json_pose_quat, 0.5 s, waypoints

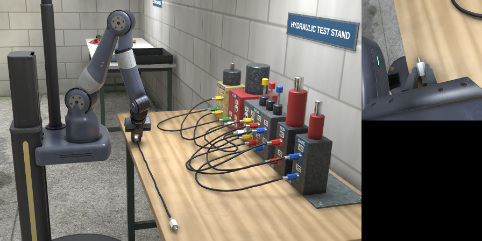R 294 30 15, -1 50 -87, 100 1 0, 20. Base. Camera 45 -1804 694, 23 92 -30, 97 -23 2
{"arm": {"position": [0.294, 0.030, 0.015], "rotation": [0.184, -0.679, -0.687, -0.182], "gripper": 0.020}, "base": [0.000, 0.000, 0.000]}

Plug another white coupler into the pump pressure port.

{"arm": {"position": [0.298, 0.029, 0.045], "rotation": [0.182, -0.682, -0.684, -0.183], "gripper": 0.000}, "base": [0.001, 0.000, 0.001]}
